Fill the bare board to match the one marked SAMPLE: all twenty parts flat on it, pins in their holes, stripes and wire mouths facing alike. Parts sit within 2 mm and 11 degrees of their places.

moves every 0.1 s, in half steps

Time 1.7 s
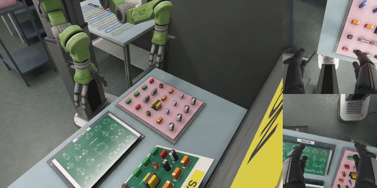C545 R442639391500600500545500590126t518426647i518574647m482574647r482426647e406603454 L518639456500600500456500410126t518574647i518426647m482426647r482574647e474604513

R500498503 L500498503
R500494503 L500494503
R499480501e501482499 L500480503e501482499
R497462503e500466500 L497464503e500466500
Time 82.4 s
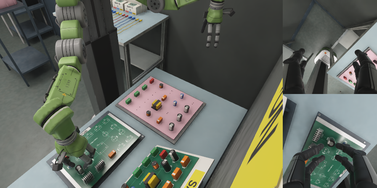C545 R441655326500600500401501516029t518478646i518522646m482522647r482478646e431593402 L581621470500600500495500400126t518574647i518426647m482426647r482574647e518586505

R551482543500528500500
R576490555500556500500
R587494561500578500500
R589498559501590499500
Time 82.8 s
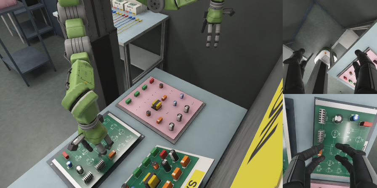C545 R457653337500600499418501558028t518478646i518522646m482522647r482478646e435597410 L581621470500600500495500400126t518574647i518426647m482426647r482574647e518586505

R587500555501594499500
R583500551503596500500
R580498551501596499500
R578498551501596499500
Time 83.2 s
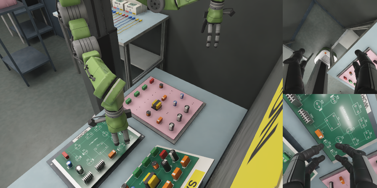C545 R476653348500600499476501597028t518478646i518522646m482522647r482478646e440601416 L581621470500600500495500400126t518574647i518426647m482426647r482574647e518586505

R576500549501596499500
R573498549501598499500
R571498549500596500500
R568500552500596500500
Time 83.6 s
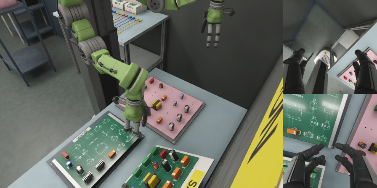C545 R492653359499600500546501589028t518478646i518522646m482522647r482478646e445603419 L581621470500600500495500400126t518574647i518426647m482426647r482574647e518586505

R565498552500596497500
R563498553500596497500
R562498554501596499500
R560500558501596499500
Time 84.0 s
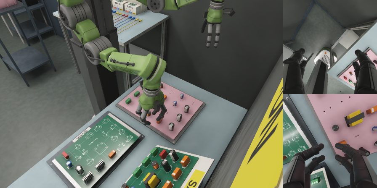C545 R504653369500600500590501544028t518478646i518522646m482522647r482478646e450605422 L581621470500600500495500400126t518574647i518426647m482426647r482574647e518586505

R559498560501596499500
R559498563501596499500
R560498564499596499500
R560500567499592499500
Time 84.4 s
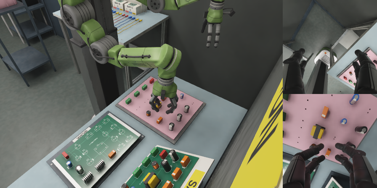C545 R519653384499600499594500466028t518478646i518522646m482522647r482478646e456606426 L581621470500600500495500400126t518574647i518426647m482426647r482574647e518586505

R559500566501576499500
R555500558501550499500
R543504542501528499500
R525512523
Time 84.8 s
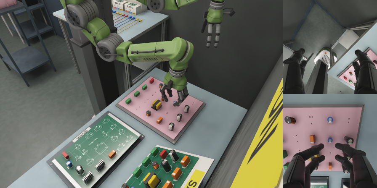C545 R530654395499600500578501437028t518478646i518522646m482522647r482478646e462606428 L581621471500600500495500400126t518574647i518426647m482426647r482574647e518586505

R510512510500502497500
R500506503
hold
hold
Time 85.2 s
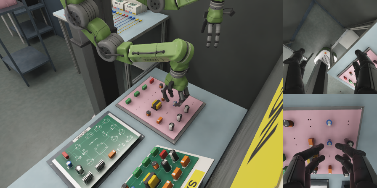C545 R531656395500600500578500437028t518478646i518522646m482522647r482478646e462606429 L581621471500600500495500400126t518574647i518426647m482426647r482574647e518586505

hold
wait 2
R496500498
hold
hold
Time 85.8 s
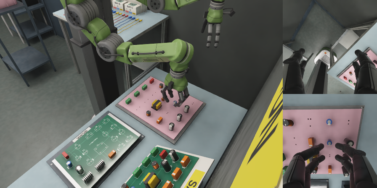C545 R531656395500600500578500437028t518478646i518522646m482522647r482478646e462606429 L581621471500600500495500400126t518574647i518426647m482426647r482574647e518586505

hold
R496506501t500501500i500499500m500498500r500501500
R496514501t500507498i500490497m500489497r500510497
R497518500t500502500i500498500m500498500r500502500
R499518499t500505498i500492498m500492497r500508498
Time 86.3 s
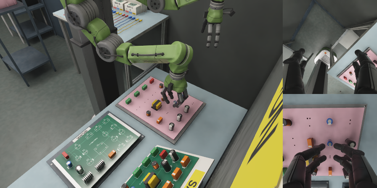C545 R531658395500600500578500437020t518481646i518518645m482517646r482483645e462607429 L581621471500600500495500400126t518574647i518426647m482426647r482574647e518586505

R497522500t500512496i500484494m500484493r500516494
R499524501t500499501i500502501m500503501r500497501
R499514501
Rt501494503i500510504r500489504
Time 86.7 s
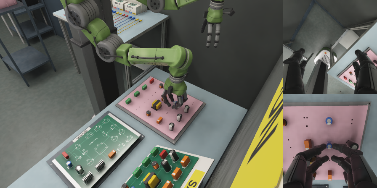C545 R531662395500600500578500437017t518483646i518515645m482514645r482486645e461607429 L581621471500600500495500400126t518574647i518426647m482426647r482574647e518586505

hold
Rt500499500i500502500
hold
hold
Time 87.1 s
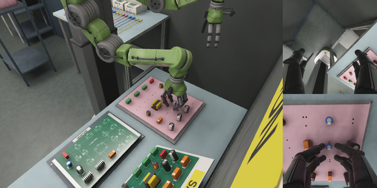C545 R531663395500600500578500437024t518480647i518520646m482519647r482481646e461607429 L581621470500600500495500400126t518574647i518426647m482426647r482574647e518586505

R496498501t500501500i500499500
R496498501
hold
hold
Rt500503500i500498500m500497500r500502500
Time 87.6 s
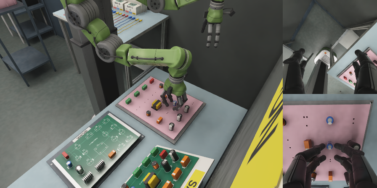C545 R530663395500600500578500437022t518481647i518519646m482519647r482481646e461607429 L581621471500600500495500400126t518574647i518426647m482426647r482574647e518586505

Rt500505500i500496500m500495500r500504500
Rt500505500i500495500
Rt500505500i500495500m500495500r500504500
Rt500505500i500495500m500495500r500504500
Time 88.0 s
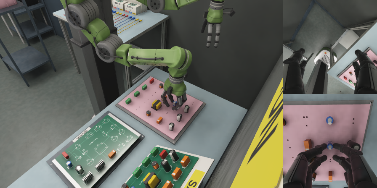C545 R530663395500600500578500437014t518486647i518516647m482515647r482485646e461607429 L581621471500600500495500400126t518574647i518426647m482426647r482574647e518586505

Rt500500499i500501500m500495500r500504500
Rt500500499i500500499m500495500r500505500
Ri500500499m500495500r500505500
Rm500495500r500505500
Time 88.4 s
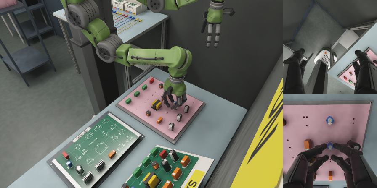C545 R530663395500600500578500437015t518486647i518516647m482509647r482490646e461607429 L581621471500600500495500400126t518574647i518426647m482426647r482574647e518586505

Rm500495500r500505500
Rm500499500r500502500
Rt500513495i500481492m500482490r500517491
Rt500525487i500464480m500466476r500533477
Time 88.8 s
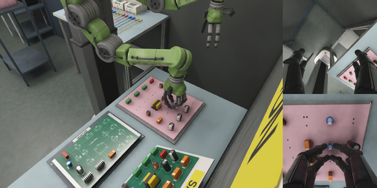C545 R530663395500600500578500437012t518487646i518515646m482506647r482493646e461607429 L581621471500600500495500400126t518574647i518426647m482426647r482574647e518586505

Rt500533479i500455468m500457463r500543464
Rr500541466
Rm500458465r500541466
hold
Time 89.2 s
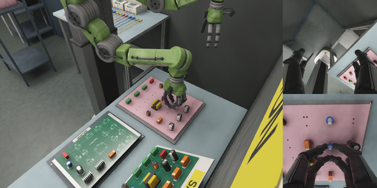C545 R530663395500600500578500437009t518489645i518514645m482504645r482495645e461607429 L581621471500600500495500400126t518574647i518426647m482426647r482574647e518586505

hold
R499478501
R496458498
R481446488500492500500
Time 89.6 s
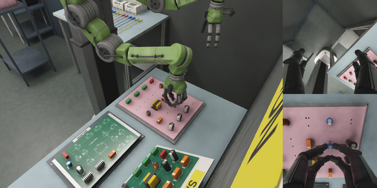C545 R530658395501600500578499437009t518489645i518514645m482504645r482495645e461607429 L581621471500600500495500400126t518574647i518426647m482426647r482574647e518586505

R460446472501478501500
R441460454501452501500
R425478441500430500500
R419490437499416501500
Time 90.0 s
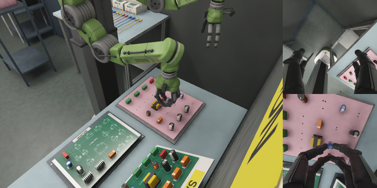C545 R519650386501600500594499465009t518489645i518514645m482504645r482495645e456607427 L581621471500600500495500400126t518574647i518426647m482426647r482574647e518586505

R416498437500410503500
R417500438500410503500
R420500441499410501500
R420500444499410501500
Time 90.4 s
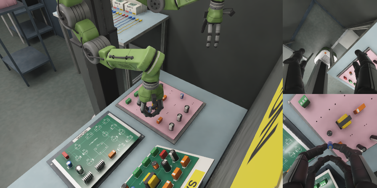C545 R502650373501600500595499531009t518489645i518514645m482504645r482495645e448606425 L581621470500600500495500400126t518574647i518426647m482426647r482574647e518586505

R418500448499410501500
R417500449499410501500
R414500452500410503500
R414500452499410501500
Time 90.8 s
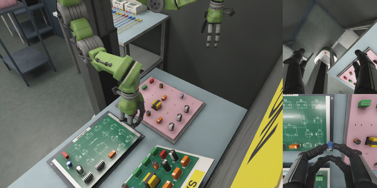C545 R484650361501600500555499583009t518489645i518514645m482504645r482495645e441604423 L581621470500600500495500400126t518574647i518426647m482426647r482574647e518586505

R412500453499410501500
R411500455499410501500
R408498455499410501500
R405498455499410501500
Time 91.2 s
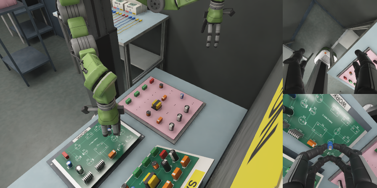C545 R465650351501600500491500600009t518489645i518514645m482504645r482495645e436602421 L581621470500600500495500400126t518574647i518426647m482426647r482574647e518586505

R404500456499410501500
R401502453499412501500
R404506453499420501500
R419518458499442501500
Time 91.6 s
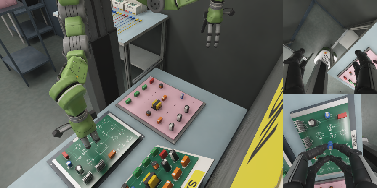C545 R444651340501600500433500574009t518489645i518514645m482504645r482495645e431598416 L581621470500600500495500400126t518574647i518426647m482426647r482574647e518586505

R439532467499466501500
R467536482499486501500
R489532497
R500520503
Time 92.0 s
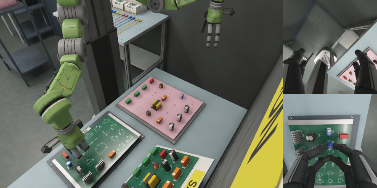C545 R435658335500600501423500563009t518489645i518514645m482504645r482495645e429599412 L581621470500600500495500400126t518574647i518426647m482426647r482574647e518586505

R503506503497500500500
R500498503
hold
R499498501500498500500
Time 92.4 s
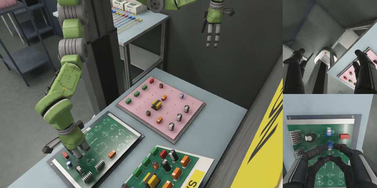C545 R435659336500600500423500563009t518489645i518514645m482504645r482495645e429599413 L581621470500600500495500400126t518574647i518426647m482426647r482574647e518586505

R500500503500490500500
R500502503500482500500
R500506503500486500500
R500508503
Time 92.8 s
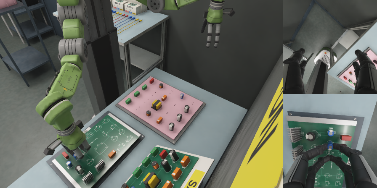C545 R436660336500600500417500556009t518489645i518514645m482504645r482495645e429599413 L581621470500600500495500400126t518574647i518426647m482426647r482574647e518586505

R500508503
R500508503
hold
hold
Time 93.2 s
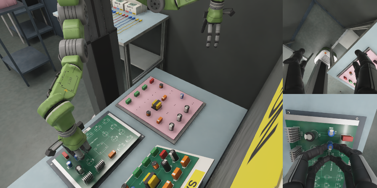C545 R436662336500600500417500556009t518489645i518514645m482504645r482495645e429600413 L581621470500600500495500400126t518574647i518426647m482426647r482574647e518586505

hold
hold
hold
hold
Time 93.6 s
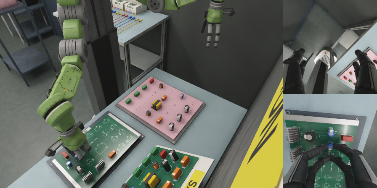C545 R436662336500600500417500556009t518489645i518514645m482504645r482495645e429600413 L581621470500600500495500400126t518574647i518426647m482426647r482574647e518586505

hold
R500500503
hold
hold
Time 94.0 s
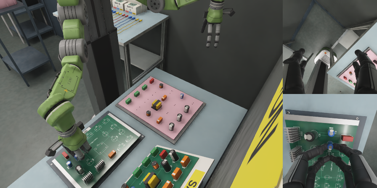C545 R436662336500600500417500556009t518489645i518514645m482504645r482495645e429600413 L581621470500600500495500400126t518574647i518426647m482426647r482574647e518586505

Rt500524487i500464479m500466476r500533477
Rt500509497i500486495m500487494r500513494
Rt500499500i500500501m500500501r500500501
Rt500499500i500501500m500501500r500499500
R500500503t500499499i500502499m500501499r500499499
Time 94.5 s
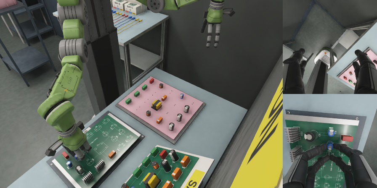C545 R436662336500600500417500556013t518486646i518515647m482506647r482493646e429600413 L581621470500600500495500400126t518574647i518426647m482426647r482574647e518586505

Rt500499499i500502499m500501499r500499499
Rt500495500i500505500m500506500r500493500
Rt500490501i500509501m500514501r500488501
Ri500507501r500488501
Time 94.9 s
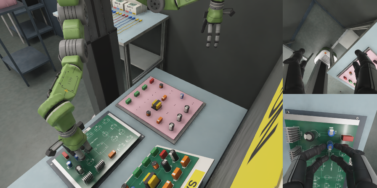C545 R436662336500600500417500556022t518482646i518520646m482511646r482487646e429600413 L581621470500600500495500400126t518574647i518426647m482426647r482574647e518586505

Rt500496501i500503501
R500496503t500501500i500499500m500505500
R501480504r500498500
R507466510t500501500
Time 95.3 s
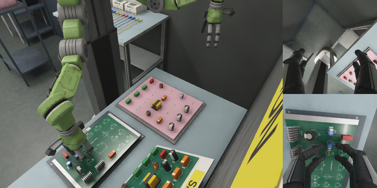C545 R436660336500600500417500556028t518478646i518523647m482521647r482479647e429599413 L581621470500600500495500400126t518574647i518426647m482426647r482574647e518586505

R525460529
R545464554
R559476571
R565488578500502500500
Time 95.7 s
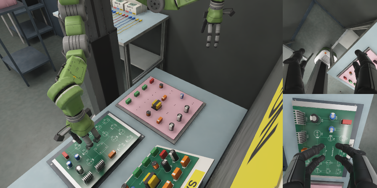C545 R444653346500600499417500556028t518478646i518522646m482521647r482479647e430600422 L581621470500600500495500400126t518574647i518426647m482426647r482574647e518586505

R570496580
R570498580503502500500
R568500581503504500500
R568500579
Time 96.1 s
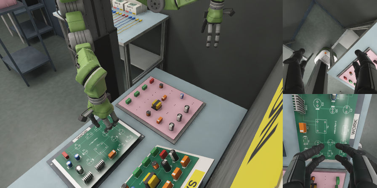C545 R459653363499600499418500558028t518478646i518522646m482521647r482479647e431602434 L581621470500600500495500400126t518574647i518426647m482426647r482574647e518586505

R568502579501502499500
R567502580501502499500
R568500581501502499500
R568500581501502499500
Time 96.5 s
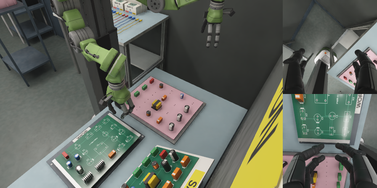C545 R474653380499600499419500559028t518478646i518522646m482521647r482478647e429603441 L581621470500600500495500400126t518574647i518426647m482426647r482574647e518586505

R567500580501502499500
R567500580501504499500
R570500580
R570500580
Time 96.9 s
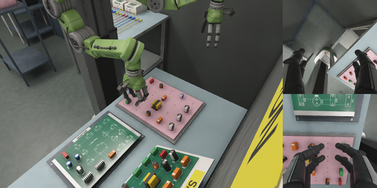C545 R489653397499600499420500560028t518478646i518522646m482521647r482478647e430604444 L581621470500600500495500400126t518574647i518426647m482426647r482574647e518586505

R567500580501502499500
R568500579
R568500579503502497500
R567500580503504497500
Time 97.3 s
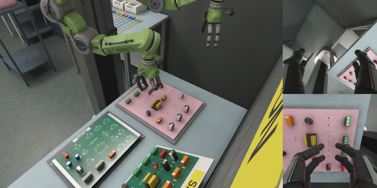C545 R504653414499600499421500561028t518478646i518522646m482521647r482478647e434605443 L581621471500600500495500400126t518574647i518426647m482426647r482574647e518586505

R567500580
R567500577
R557500567
R545502554
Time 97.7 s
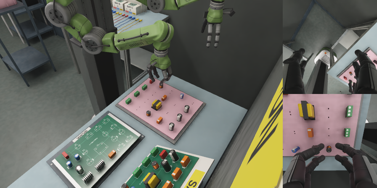C545 R518653430499600500422500563028t518478646i518522646m482521647r482478647e444605443 L581621471500600500495500400126t518574647i518426647m482426647r482574647e518586505

R527508535
R514514517
R503510506
hold
